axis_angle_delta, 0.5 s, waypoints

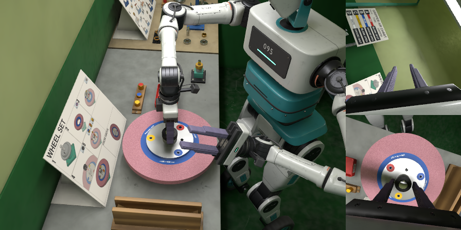R 501 -30 144, 1 1 -100, 39 92 1, 64. L 549 183 362, 87 -23 43, -45 -4 89, 45. Base. Camera 881 729 1102, -32 -62 -71, -89 46 1

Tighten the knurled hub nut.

right position: 0.0 0.0 0.0; rotation: -0.01 0.00 1.00 46.4; gripper: 2.6
left position: 0.0 0.0 0.0
base: 0.0 0.0 0.0
